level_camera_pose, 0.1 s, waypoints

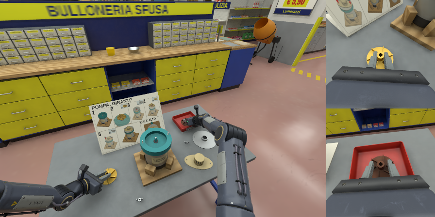R 182 704 804, -32 60 73, 92 1 40, 40. L -291 709 385, 39 59 71, 87 0 -49, 19. Camera 739, 0 60 80, 100 0 0
R546676451468560573592501540040 L427677346539559571587500451019

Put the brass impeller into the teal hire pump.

L427677346540559571587500451000
